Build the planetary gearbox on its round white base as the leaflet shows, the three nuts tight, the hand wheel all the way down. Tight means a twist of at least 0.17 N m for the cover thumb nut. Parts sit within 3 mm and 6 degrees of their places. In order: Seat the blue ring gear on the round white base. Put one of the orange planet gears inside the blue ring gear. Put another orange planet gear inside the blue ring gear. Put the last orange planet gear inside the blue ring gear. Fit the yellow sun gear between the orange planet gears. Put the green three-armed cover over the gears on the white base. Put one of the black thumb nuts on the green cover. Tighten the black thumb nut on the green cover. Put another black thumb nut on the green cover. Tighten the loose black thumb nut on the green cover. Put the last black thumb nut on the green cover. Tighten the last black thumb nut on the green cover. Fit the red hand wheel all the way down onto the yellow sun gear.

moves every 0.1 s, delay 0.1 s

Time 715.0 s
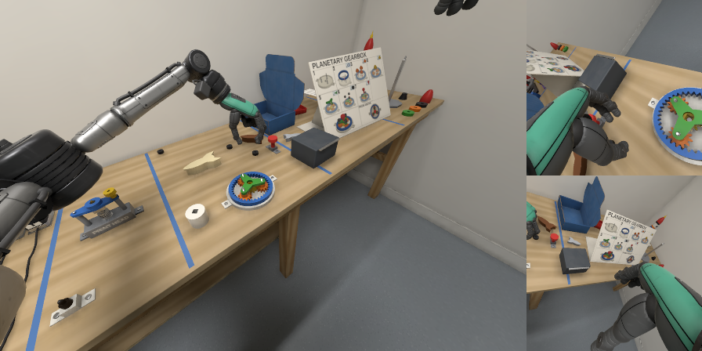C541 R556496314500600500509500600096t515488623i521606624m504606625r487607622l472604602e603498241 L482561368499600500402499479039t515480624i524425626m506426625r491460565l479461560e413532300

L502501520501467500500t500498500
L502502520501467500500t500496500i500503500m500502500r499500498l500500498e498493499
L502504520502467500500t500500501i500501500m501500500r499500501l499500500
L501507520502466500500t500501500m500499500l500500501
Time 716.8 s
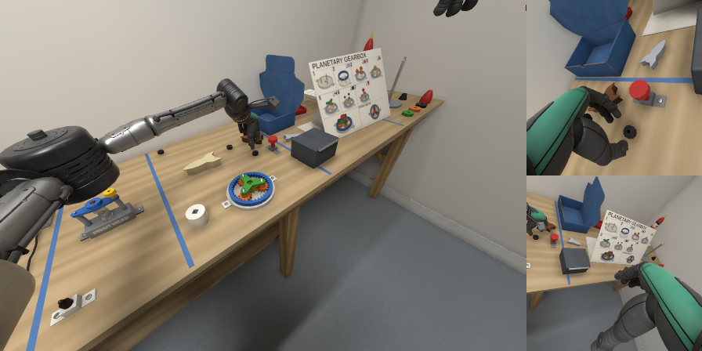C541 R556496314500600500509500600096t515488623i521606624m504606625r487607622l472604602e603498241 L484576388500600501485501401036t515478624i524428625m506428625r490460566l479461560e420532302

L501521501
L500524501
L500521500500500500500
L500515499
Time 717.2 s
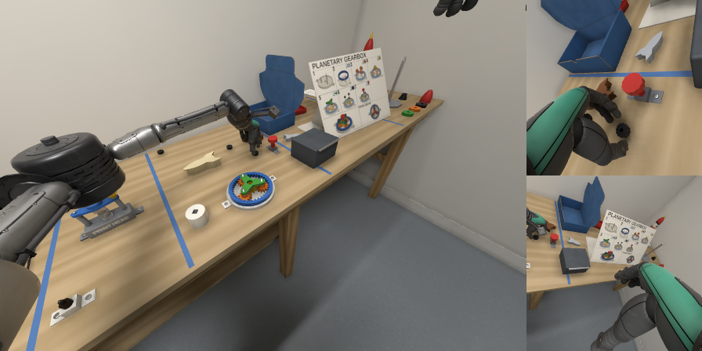C541 R556496314500600500509500600096t515488623i521606624m504606625r487607622l472604602e603498241 L484584389500600500485500401036t515478624i524428625m506428625r490460566l479461560e421535303

L500507499
hold
hold
hold
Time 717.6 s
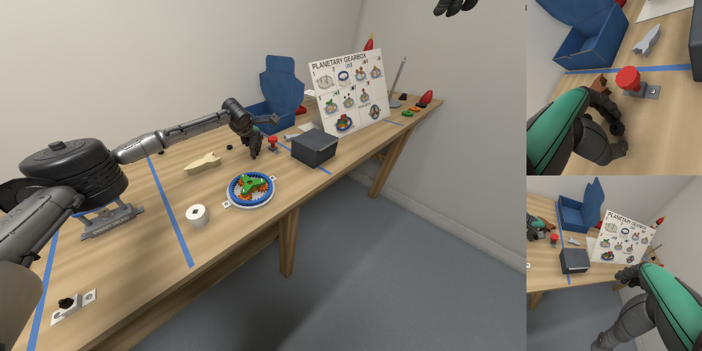C541 R556496314500600500509500600096t515488623i521606624m504606625r487607622l472604602e603498241 L485588389500600500485500401035t515478624i524428625m506428625r490460566l479461560e421537303

L500500500t500496500i500505500m500505500
L500499500
L500498500t500496500i500505500
Lt500496500i500505500m500505500
Li500505500
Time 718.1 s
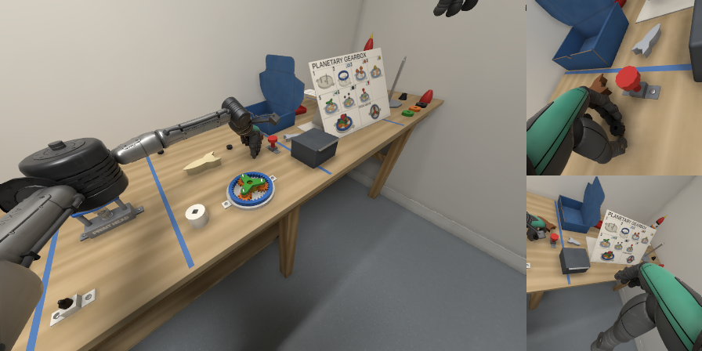C541 R556496314500600500509500600096t515488623i521606624m504606625r487607622l472604602e603498241 L484587389500600500485500401027t515474624i524433625m506433625r490460566l479461560e422537303

Lt500497500i500505500m500505500
Lt500496500i500505500m500505500
Lt500501500i500501500m500505500
Lt500496499i499502499m500501499r500500499l500500499
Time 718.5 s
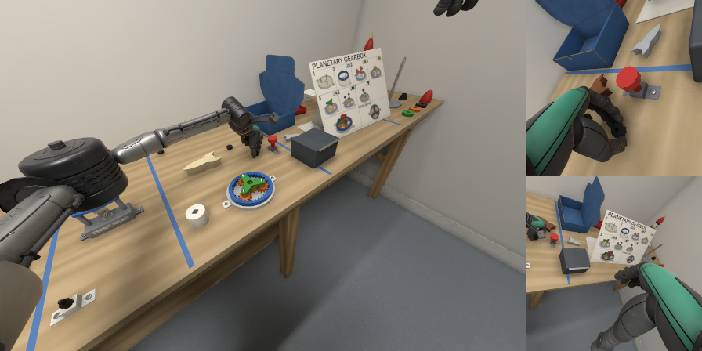C541 R556496314500600500509500600096t515488623i521606624m504606625r487607622l472604602e603498241 L484587389500600500485500401020t515473625i524438626m506438626r490460566l479461560e422537303

L501499499t501491497i499503498m500502498r500500497l500500498
L501491498500499500500t501488497i499504498l501500497
L503481496500496500500t501492498i500503499r500500497
L507468487500488500500i499505499m500504499r500500497l501499497e502483502
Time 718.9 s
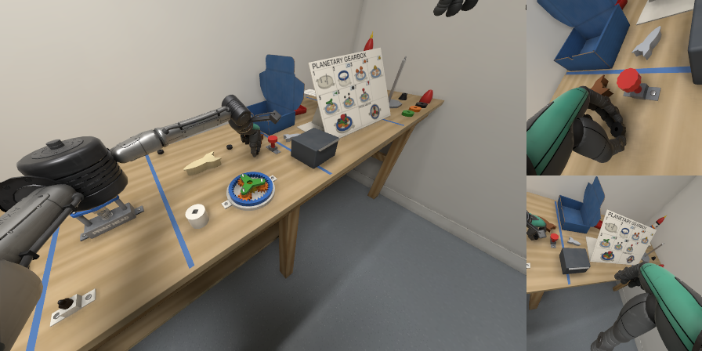C541 R556496314500600500509500600096t515488623i521606624m504606625r487607622l472604602e603498241 L485585388500600500486500401019t515471624i524438625m506437625r490460564l479461558e421536303

L513459477500479500500r500500497
L515457468501471500500t501492499i499505499r500500497l500500498
L515461463501467500500t501491498r500499497l500500498
L512467461503465498500t501489498i499505499m499505498l500500498
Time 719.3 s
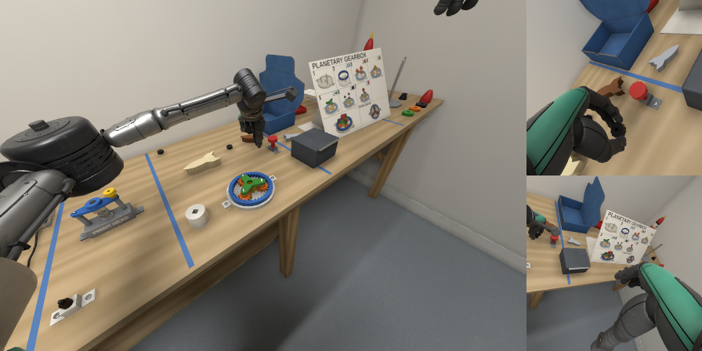C541 R556496314500600500509500600096t515488623i521606624m504606625r487607622l472604602e603498241 L490569378501600501519501402019t515471624i523438625m507438625r490460560l479460555e423529303

L511472461505465497500r500499497l500499498e517485503
L508478460505465496500t501489497i499507498m500506498l500499498e516486502
L505481459505464495500e514482500
L500484459504464495500r500499499l500499498e512476498
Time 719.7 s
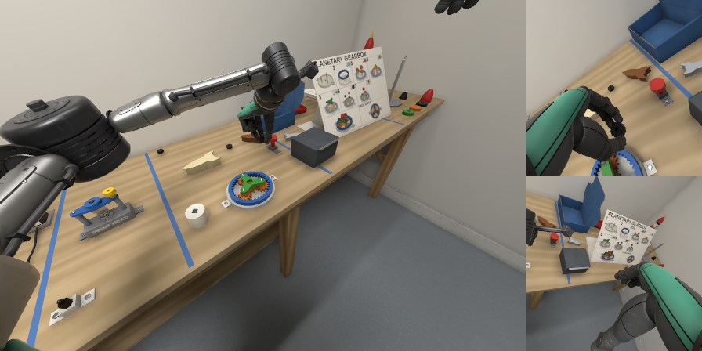C541 R556495314500600500509500600096t515488623i521606624m504606625r487607622l472604602e602498241 L494558361504600508564504424018t515471624i523438625m506438625r490459557l478459552e429523304

L495489460502465495500e509467495
L487497465499466496500e504460491
Re500500500 L479506472495466498500t502488497r500499499e502466490
Re500500500 L473515486492467500500e503481494
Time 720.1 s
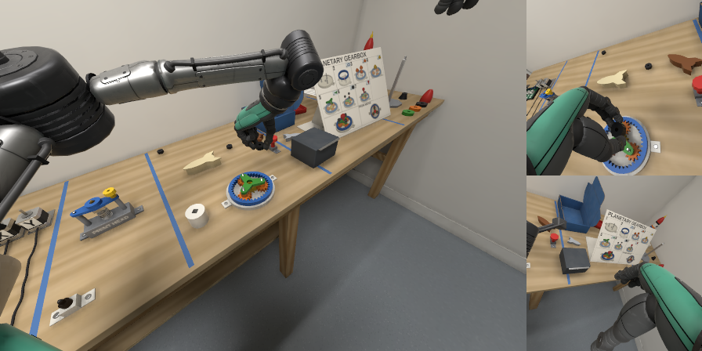C541 R556495314500600500509500600096t515488623i521606624m504606625r487607622l472604602e602498241 L490555346505599513593500464018t514471624i524438625m507438625r490458557l478458551e432510302

L469523500490469501500e504494498
L471527510491475502500e508499500
L478526514494481502500e510501501
L488521510497489501500e509502501
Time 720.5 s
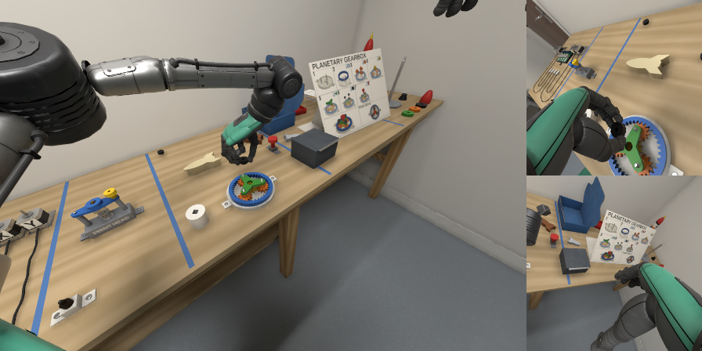C541 R556496314500600500509500600096t515488623i521606624m504606625r487607622l472604602e603498241 L479565346500600502600500504018t515471624i524438625m507438625r490457556l478458550e434505301

L495513505499495500500e506499500
L498506501
L499501500
hold
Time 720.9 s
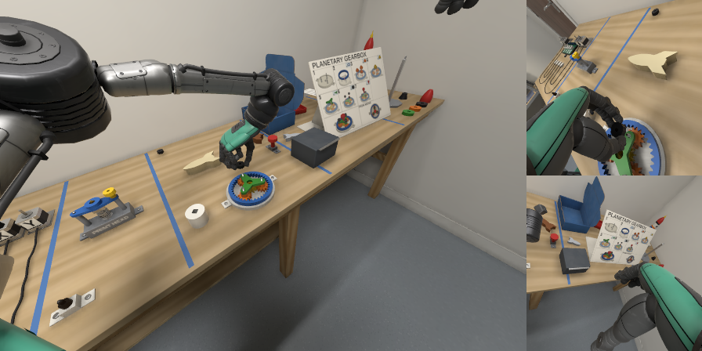C541 R556495314500600500509500600096t515488623i521606624m504606625r487607622l472604602e602498241 L476570348500600500599500511018t515471624i524438625m507438625r490457556l478458550e437505301

hold
L502501500
L502502499
L502504499
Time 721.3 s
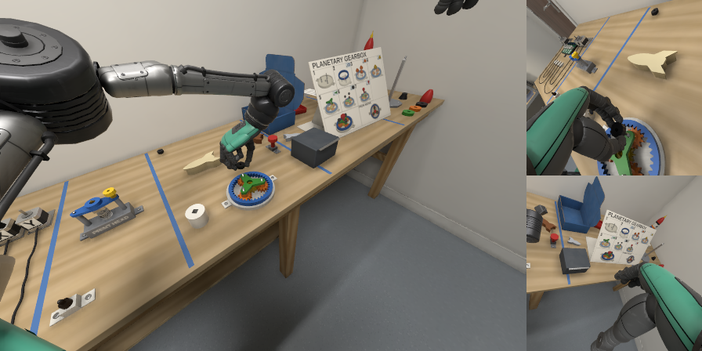C541 R556495314500600500509500600096t515488623i521606624m504606625r487607622l472604602e603498241 L477570348500600500599500511018t515471624i524438625m507438625r490457556l478458550e437506301

L501506500
L500507500
L499507500
L500505499
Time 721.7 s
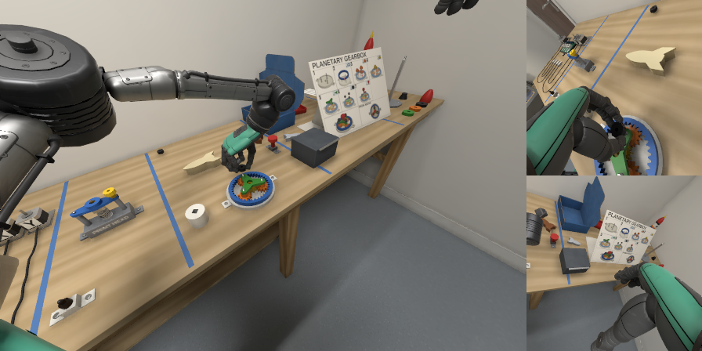C541 R556495314500600500509500600096t515488623i521606624m504606625r487607622l472604602e603498241 L477573348500600501599500511018t515471624i524438625m507438625r490457556l478458550e437507301

L500503499
hold
hold
L500499500500500499500
hold
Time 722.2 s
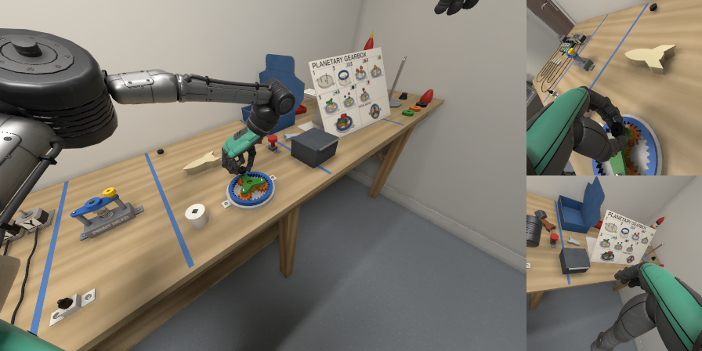C541 R556495314500600500509500600096t515488623i521606624m504606625r487607622l472604602e603498241 L477574348500600500599500511018t515471624i524438625m507438625r490457556l478458550e437508302

L500500500
hold
L500501500499500500500
L500503500
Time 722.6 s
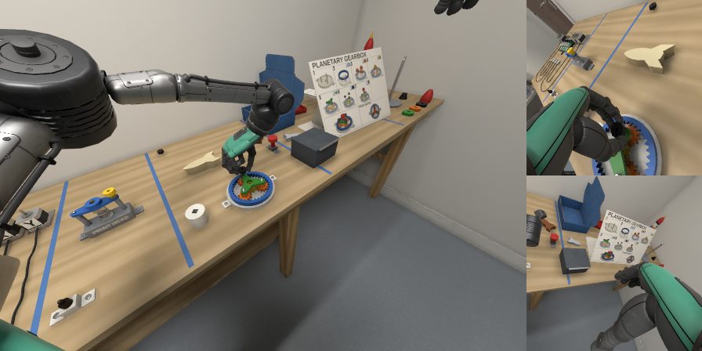C541 R556495314500600500509500600096t515488623i521606624m504606625r487607622l472604602e603498241 L477575348500600500599500511018t515471624i524438625m507438625r490457556l478458550e437508302

L500506500
L500505500
L500503500
hold
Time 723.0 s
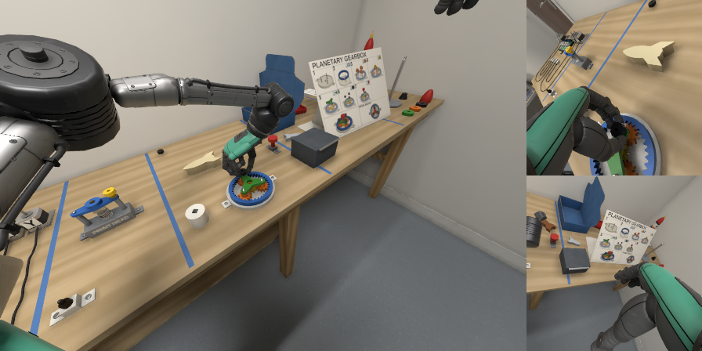C541 R556495314500600500509500600096t515488623i521606624m504606625r487607622l472604602e603498241 L477576348500600499599500511018t515471624i524438625m507438625r490457556l478458550e437509302

hold
L500500500501504500500t503486496i499507498m499508496l500500501
L500500500501510501500t504478492i498511496m499512494r500500501
L500500500500521501500t504474490i498513495m499513493
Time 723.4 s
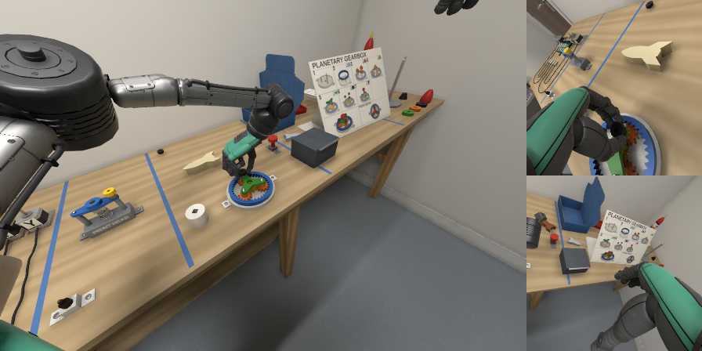C541 R556495314500600500509500600096t515488623i521606624m504606625r487607622l472604602e603498241 L477577348500600500600500507017t515470624i524438625m506438625r490457556l478458551e437509302

L500500500500532500500t503473490i498514495m499513494r500499500e484488494
L500500500500544500500t502473490
L500500500499551500500
L500500499499554500500e460491486
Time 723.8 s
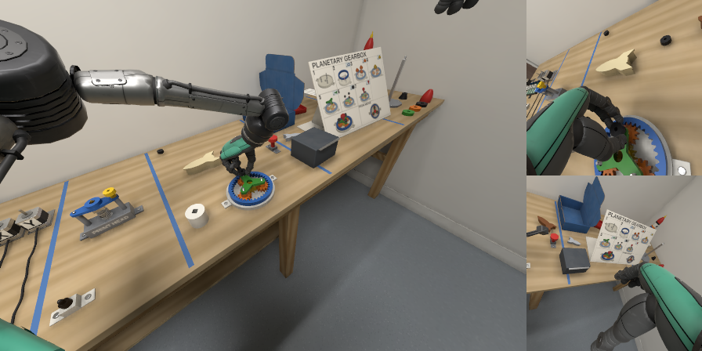C541 R556495314500600500509500600096t515488623i521606624m504606625r487607622l472604602e602498241 L477577348500600501590500456016t516469624i524439625m505439624r490457556l478458551e430504300

L500500499500554500500t501475491i497513496m501512495
L500500498500554500500e449511483
L500500499499554500500t500478492i498512496m501511496l501500499
L500501499499555500500t500480493i498511496m500511495
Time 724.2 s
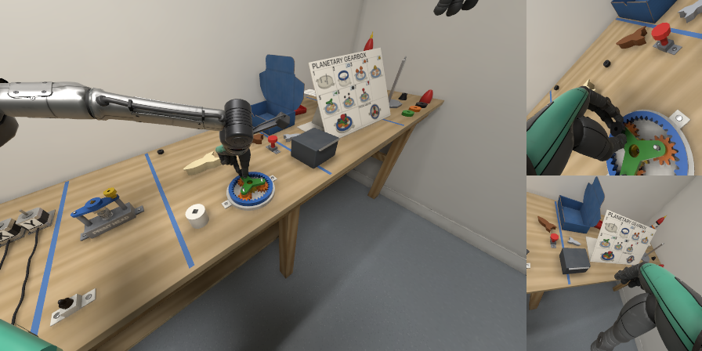C541 R556496314500600500509500600096t515488623i521606624m504606625r487607622l472604602e603498241 L477577348500600500532500405016t516469624i524438626m505438625r490457556l478458551e411504294

L500501499500554500500t500483494i498510497m500510496
L500501499500550500500t500485495i498509497m500509496e470515481
L500501499499546500500i498508497
L499501499499543500500
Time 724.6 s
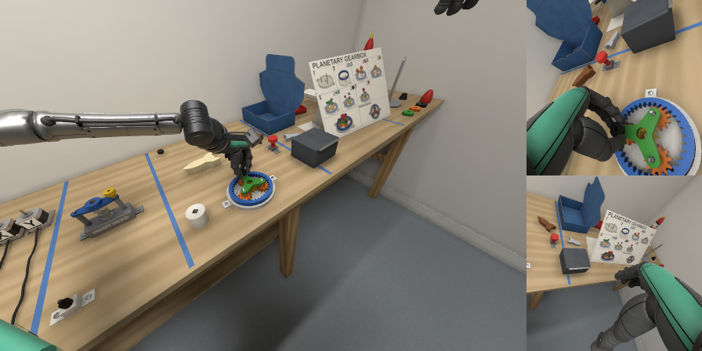C541 R556495314500600500509500600096t515488623i521606624m504606625r487607622l472604602e603498241 L477577348499600501457500410016t515469624i525439626m505438625r490457556l478458550e395512285

L499501500499542499500t501483495i498509497m500510496
Re500500500 L500501500499542500500t501478492i497512496m500512495e498521504
L500501500499544500500t502476491m500513494e504528510
L499502500500547500500
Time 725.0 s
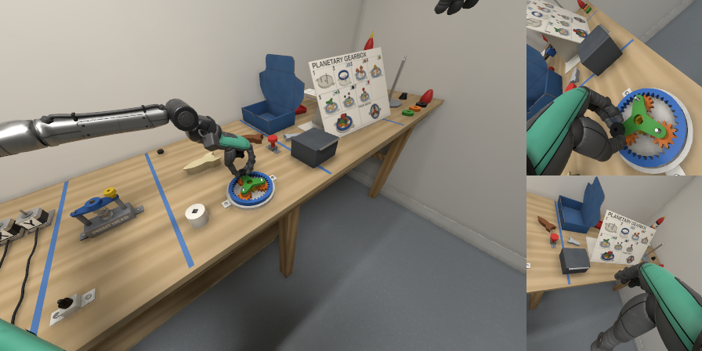C541 R556495314500600501509500600096t515488623i521606624m504606625r487607622l472604602e603498241 L477576348499600500413499451016t515470624i524439625m505438625r490457556l478458550e391518284

L499502501500550500500i498512496m500512495
L499501501499552501500
L500501501499554501500
L500502501499556501500t500478492e547503527
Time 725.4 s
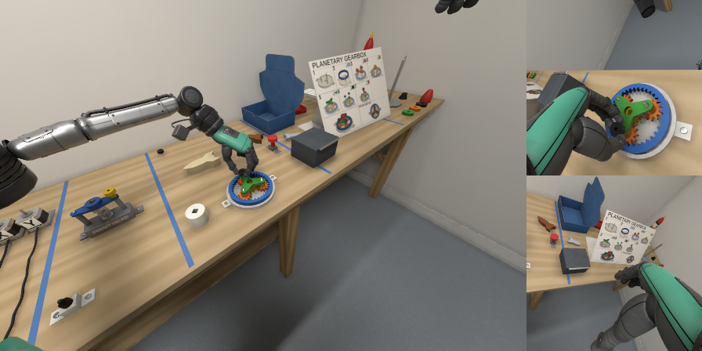C541 R556495314500600501509499600096t515488623i521606624m504606625r487607622l472604602e603498241 L477576348500600501402500522016t516469624i524439625m505438625r490457556l478458550e399525292

L500501500499556501500
L500501500500555502500t499479493i497512496m500511496e556498523
L500501500500541502500
L501500500500520502500t499480493i498510496m501510496
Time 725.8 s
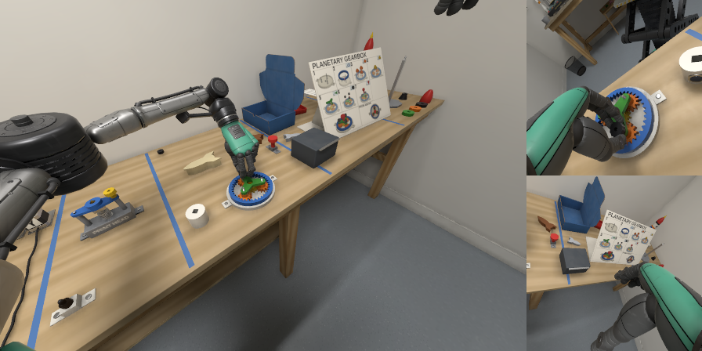C541 R556496314500600500509500600096t515488623i521606624m504606625r487607622l472604602e603498241 L477577348501600501447500584016t516470624i524439625m505439625r490457556l478458550e419527302

Lt499480494m501509496
L500501501500501501500t499481494i498510497
Li498509497m500508496
Lt500482494
